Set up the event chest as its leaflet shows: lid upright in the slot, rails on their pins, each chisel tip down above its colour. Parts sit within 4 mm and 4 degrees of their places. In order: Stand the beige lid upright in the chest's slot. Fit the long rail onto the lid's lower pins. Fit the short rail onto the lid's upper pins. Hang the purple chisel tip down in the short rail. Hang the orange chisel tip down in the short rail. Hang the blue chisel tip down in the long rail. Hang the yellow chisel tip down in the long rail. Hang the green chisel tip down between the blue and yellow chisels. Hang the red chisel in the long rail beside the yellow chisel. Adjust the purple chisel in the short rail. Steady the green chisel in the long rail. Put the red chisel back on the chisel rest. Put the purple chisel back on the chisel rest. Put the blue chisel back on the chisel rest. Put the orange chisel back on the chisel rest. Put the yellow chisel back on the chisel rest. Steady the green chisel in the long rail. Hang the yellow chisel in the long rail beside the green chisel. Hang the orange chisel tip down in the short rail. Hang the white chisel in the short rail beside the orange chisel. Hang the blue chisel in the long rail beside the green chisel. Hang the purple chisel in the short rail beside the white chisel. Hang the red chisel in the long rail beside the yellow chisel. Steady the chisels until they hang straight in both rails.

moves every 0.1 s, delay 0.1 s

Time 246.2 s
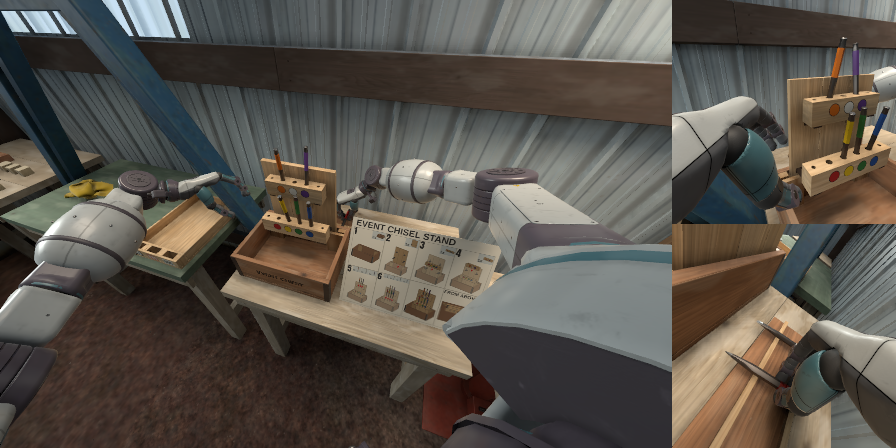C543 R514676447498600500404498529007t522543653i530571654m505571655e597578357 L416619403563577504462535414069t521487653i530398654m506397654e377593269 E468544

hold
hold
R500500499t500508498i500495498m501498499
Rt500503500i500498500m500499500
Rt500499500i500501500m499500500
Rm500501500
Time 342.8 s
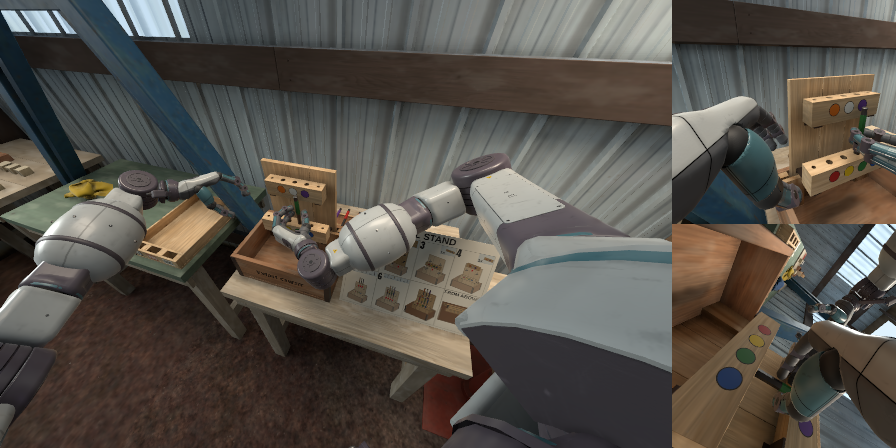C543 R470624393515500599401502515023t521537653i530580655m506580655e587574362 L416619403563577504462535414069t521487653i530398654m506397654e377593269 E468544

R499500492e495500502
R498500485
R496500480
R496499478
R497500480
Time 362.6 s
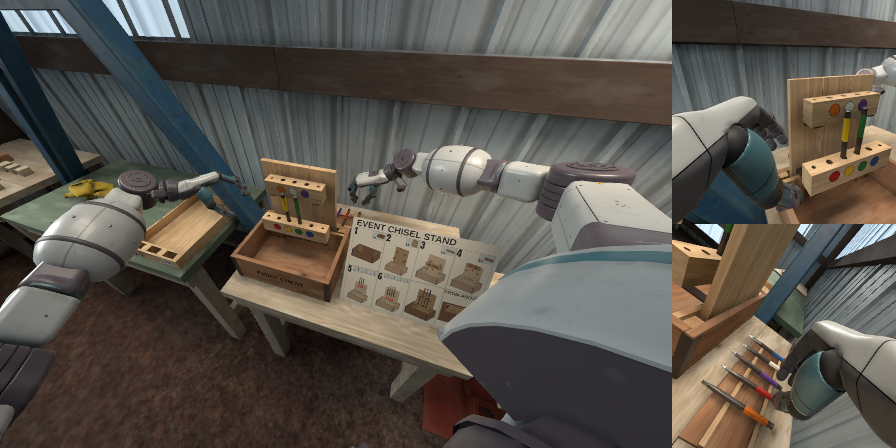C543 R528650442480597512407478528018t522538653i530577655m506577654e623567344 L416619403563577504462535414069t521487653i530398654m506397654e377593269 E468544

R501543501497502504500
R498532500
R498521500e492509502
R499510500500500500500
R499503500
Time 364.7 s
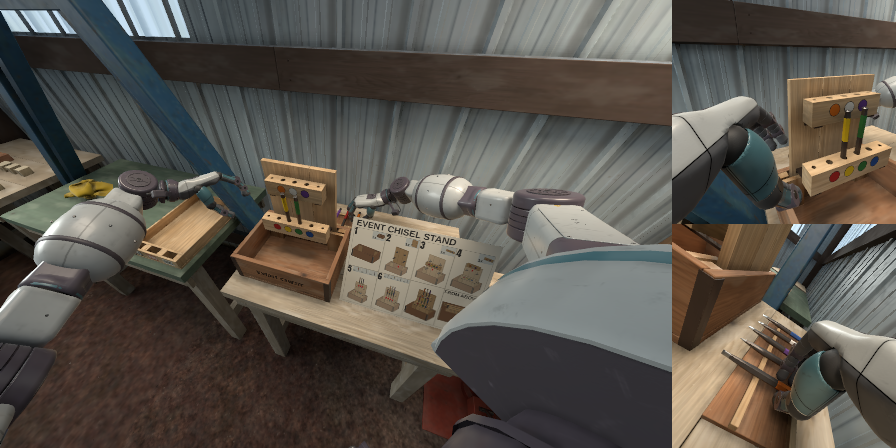C543 R527675442476597509408475531018t522539653i530577655m506577654e615583344 L416619403563577504462535414069t521487653i530398654m506397654e377593269 E468544

Rt500505500i500494500m500496500
Ri500494500m500496500
Rt500504500m500496500
Rt500499500i500499499m500496500
Ri500500499m500496500
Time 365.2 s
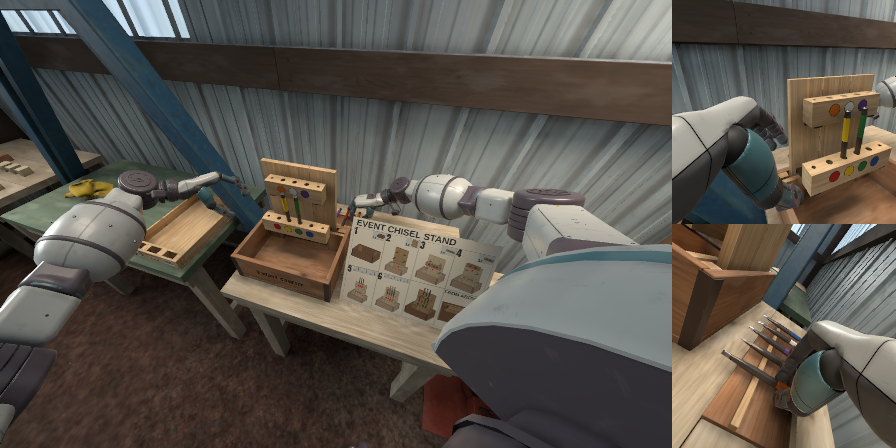C543 R527675442476597509408474531010t522541654i530572655m506572654e615583344 L416619403563577504462535414069t521487653i530398654m506397654e377593269 E468544

Rt500505499i500495499m500500499
Rt501513497i500491498m500499499
Rt501519494i500488496m500498498
Ri500487495m500496498
Rm500495498
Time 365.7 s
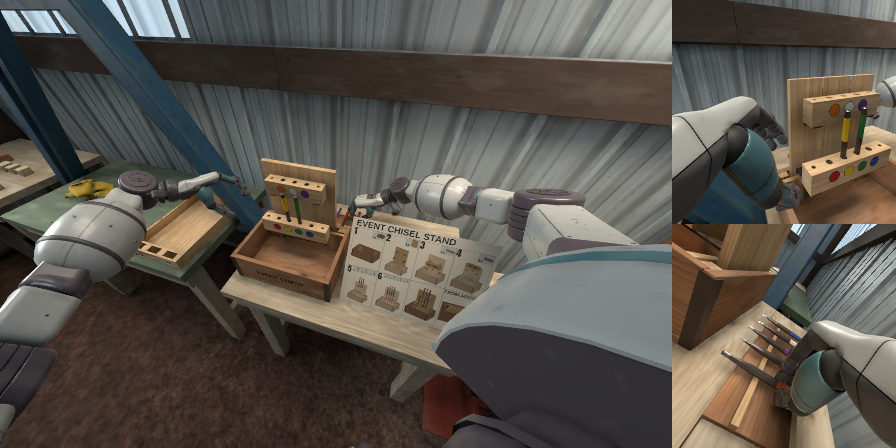C543 R527675442476597509408474531007t521544653i530571655m506572654e615583344 L416619403563577504462535414069t521487653i530398654m506397654e377593269 E468544

hold
hold
R500497500t502513496i499489496m500495498
R501492500t502511497i499490497m500496499
R501481500t502510497i499491497
R501471499t501509498m500497499
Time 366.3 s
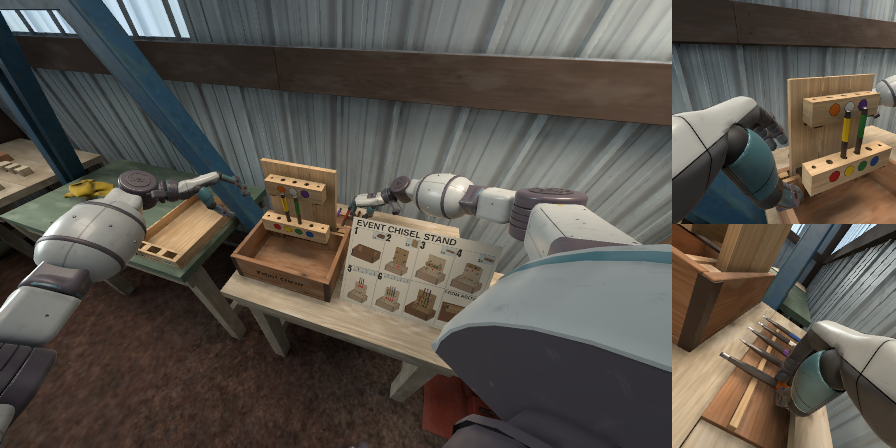C543 R527673442476597509408475531008t521544653i530571655m506572654e616583344 L416619403563577504462535414069t521487653i530398654m506397654e377593269 E468544

R502459499501499500500t501509498e514475499
R502450499502499499500t501509498i499492498
R500441500503499498500t502509498i499493498
R498438499503499498500i500494498
R495436500504500498500t502508498m501498499
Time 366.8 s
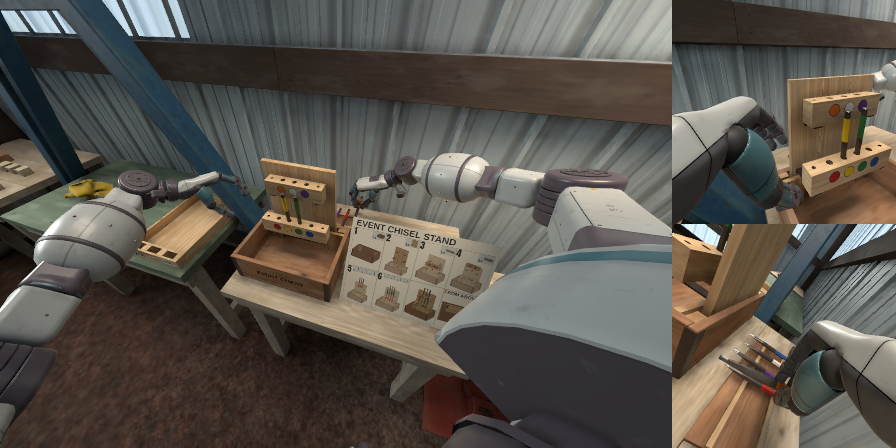C543 R527650442478597512408475529008t521543654i529570655m505572654e623571343 L416619403563577504462535414069t521487653i530398654m506397654e377593269 E468544

R493437500505500498500e511472498
R489437501506500497500m500498499
R486437501506500497500
R482438501507500497500
R480439500508501497500
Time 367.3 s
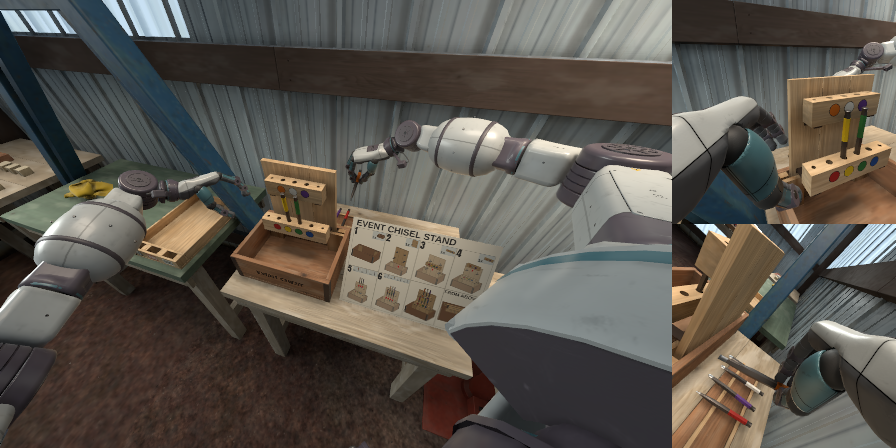C543 R523618442483596522406477527008t522542654i530570655m506572654e628558342 L416619403563577504462535414069t521487653i530398654m506397654e377593269 E468544

R476440500509501496500
R473442499510501496500
R469444498511501496500e489488510
R467445495512502495500
R464446492514502494500
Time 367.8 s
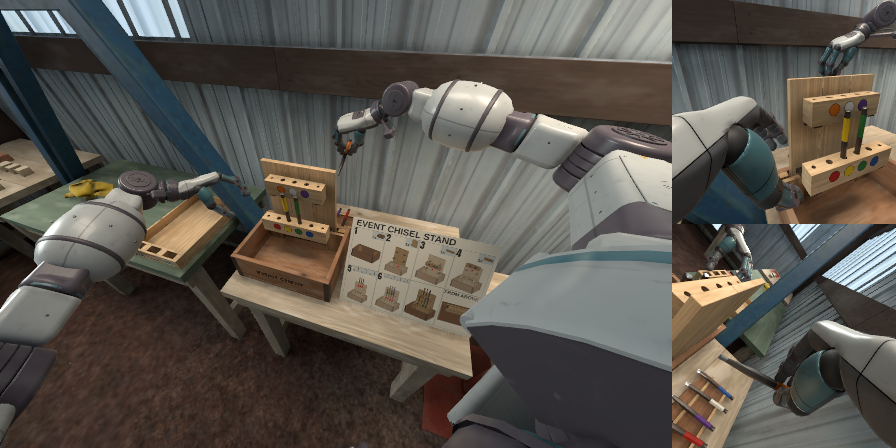C543 R510588443490592538405480525008t522542654i530570655m506572654e626552345 L416619403563577504462535414069t521487653i530398654m506397654e377593269 E468544

R463451487515502493500
R460455481517502493500
R459458476519502492500
R457466468521502491500
R456474462522502490500e472497518
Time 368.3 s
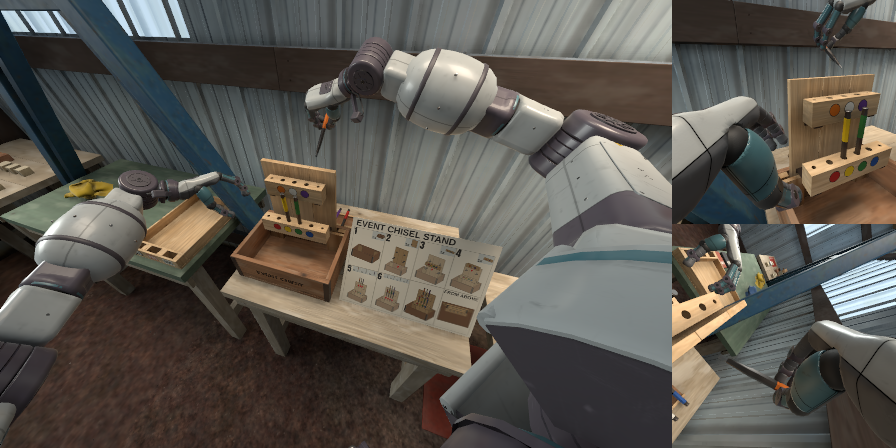C543 R490565436504578563404485524008t522542654i530570655m506572654e616548352 L416619404563577504462535414069t521487653i530398654m506397654e377593269 E468544

R456485456523502490500e468500519
R456493453523502490500e462504520
R457503452523502489500e456510521
R459510454524502489500e451514520
R463518459525502489500e451518518
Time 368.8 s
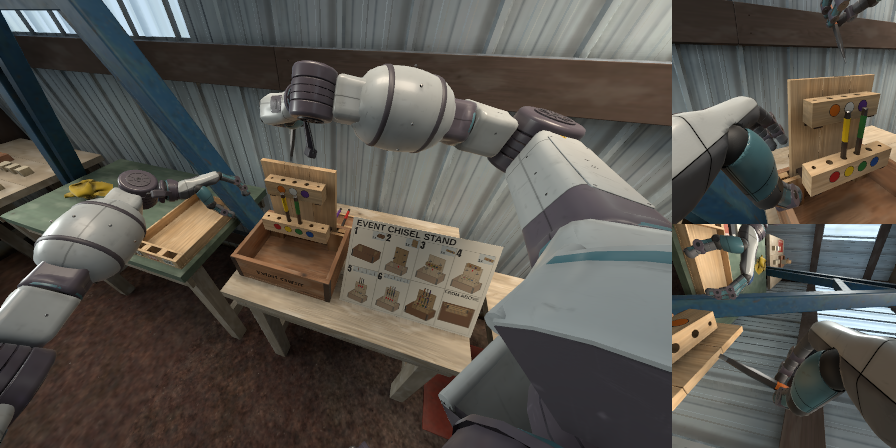C543 R469558414518545587403494523008t522542654i530570655m506572654e599549362 L416619403563577504462535414069t521487653i530398654m506397654e377593269 E468544

R468521467524502490500e454520514
R478522480521502491500
R487521493517501492500
R496519504512500494500
R502516510507500497500
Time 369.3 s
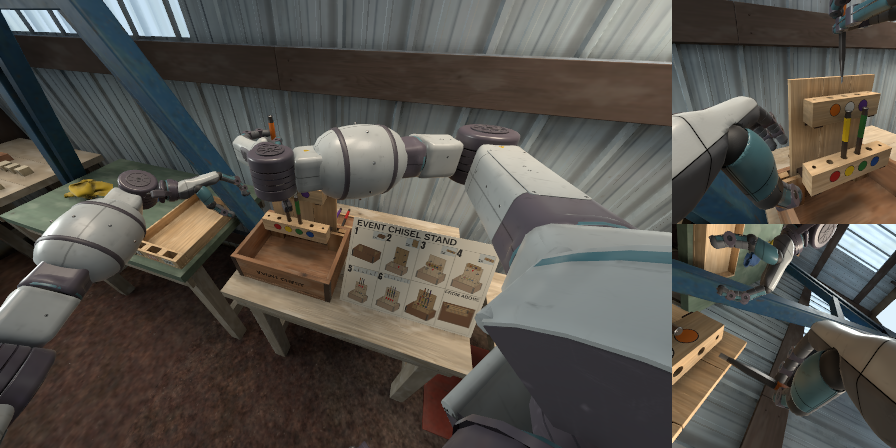C543 R457567404524508597403501524008t522542654i530570655m506572654e580558368 L416619403563577504462535414069t521487653i530398654m506397654e377593269 E468544

R504511510503500499500
R503508508
hold
R500501502
R500500500
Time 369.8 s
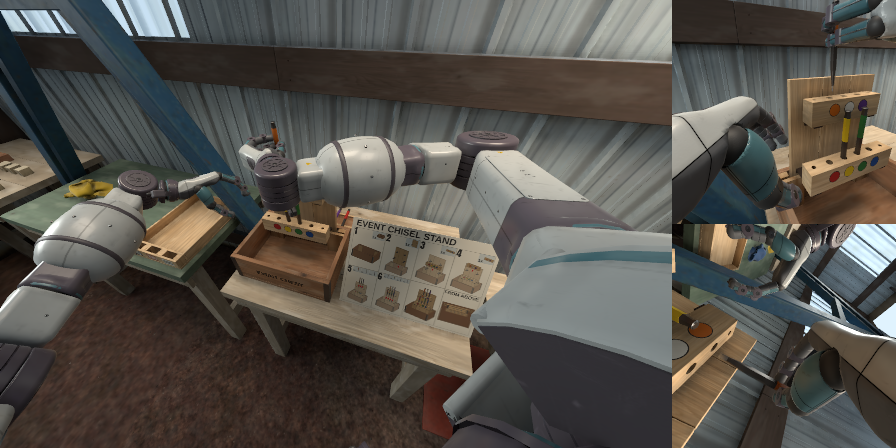C543 R458571407524504597403501524008t522542654i530570655m506572654e581561367 L416619403563577504462535414069t521487653i530398654m506397654e377593269 E468544

hold
hold
R500501500501500500500
R499503499502500501500
R498505498502500502500
R498506498503500502500
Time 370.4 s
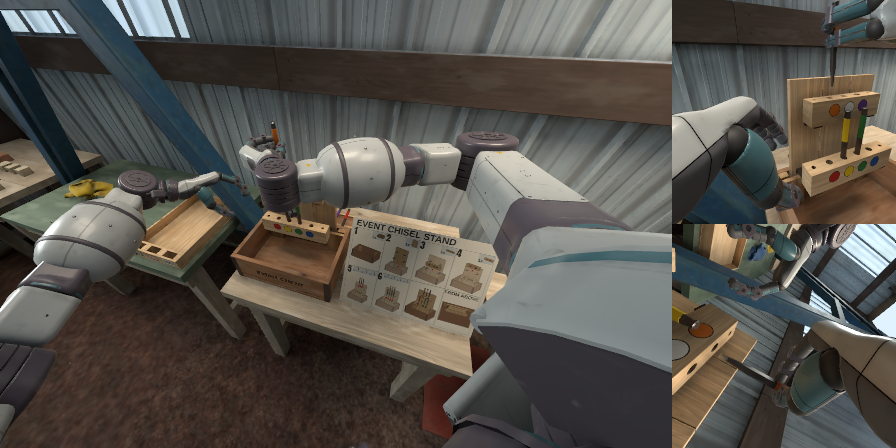C543 R458571407524503597403501524008t522542654i530570655m506572654e581562367 L416619403563577504462535414069t521487653i530398654m506397654e377593269 E468544

R498508498
R499510499502501501500e497503500
R500510500
R500512500
R500515500
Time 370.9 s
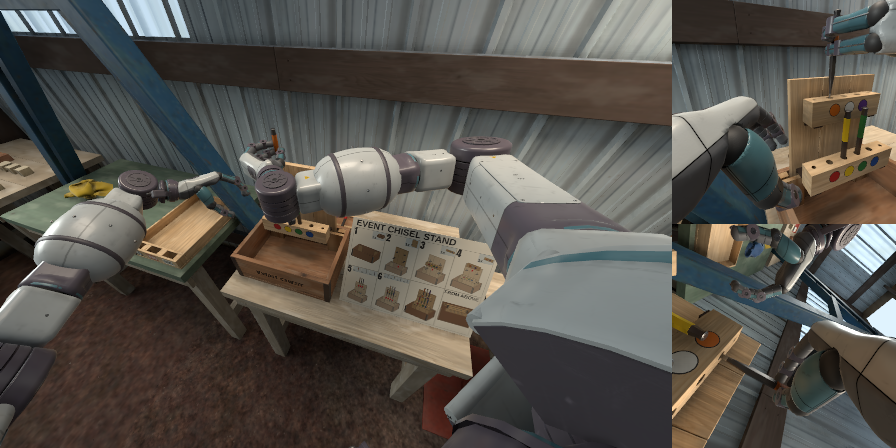C543 R458575407525500597403497525008t522542654i530570655m506572654e580565367 L416619403563577504462535414069t521487653i530398654m506397654e377593269 E468544

R500516500
R500515500
R500515500
R500512500
R501509500
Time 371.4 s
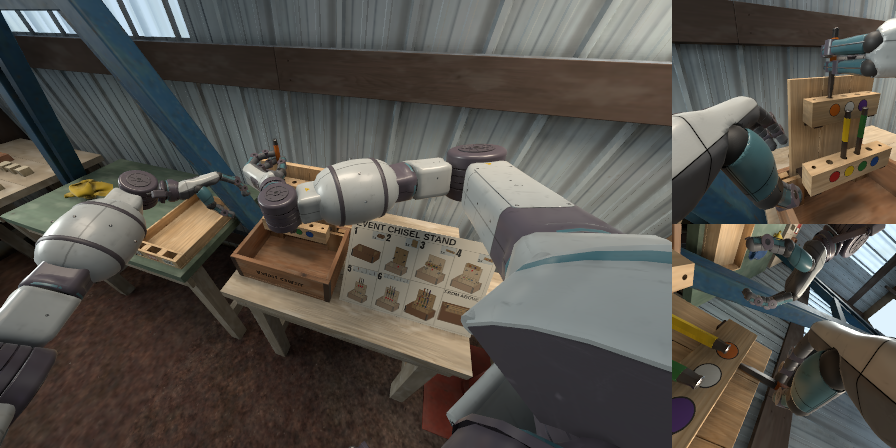C543 R457583407525500597403497525008t522542654i530570655m506572654e579569366 L416619403563577504462535414069t521487653i530398654m506397654e377593269 E468544

R500504500
hold
R500500500
hold
Rt501507498m500499499
R500501500t501506498i499495498
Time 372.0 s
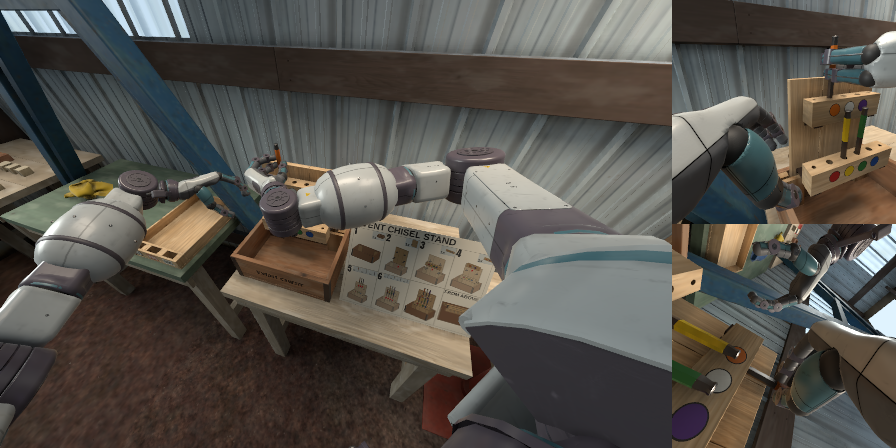C543 R458586407525500597403497525008t522542654i530570655m506572654e580570366 L416619403563577504462535414069t521487653i530398654m506397654e377593269 E468544

R501501500500500499500t500505498
R501502499t500505499
Ri500496499m500499500
Rt501505499
hold
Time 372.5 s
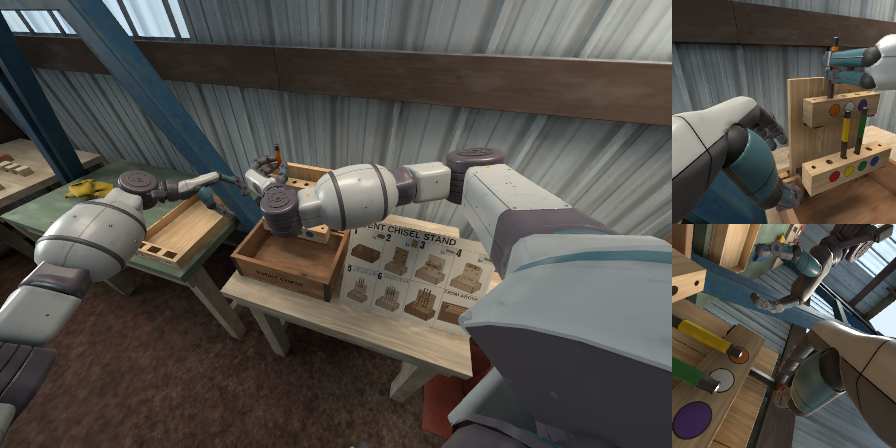C543 R458586407525500597403498525009t522542654i530571655m506572654e580570365 L416619403563577504462535414069t521487653i530398654m506397654e377593269 E468544

Rt500504499
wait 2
R500500500
R500501500
Ri500496499
hold
R500500500
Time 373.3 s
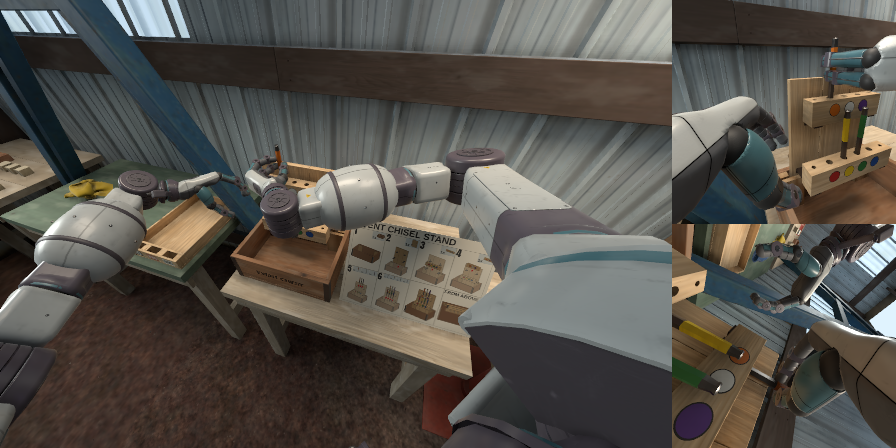C543 R458587407525500597403498525009t522542654i530571655m506572654e580570365 L416619403563577504462535414069t521487653i530398654m506397654e377593269 E468544

Rt500503499i500497499m500499500
Rt500501500i500499500m500499500
R500500500t500499500i500501500m500501500
hold
Rt500499500i500501500m500502500
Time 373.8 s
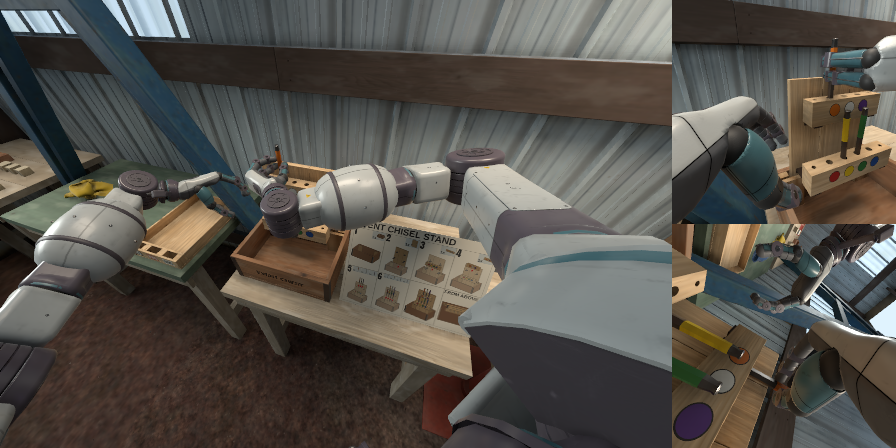C543 R458587407525500597403498525011t521541654i530572656m506573655e580570365 L416619403563577504462535414069t521487653i530398654m506397654e377593269 E468544

Rt500499500i500501500
Rt500497500i500503500m500503500
Rt500495500i500507500m500505500
Rt500498500i500506500m500504500
Ri500503499
hold
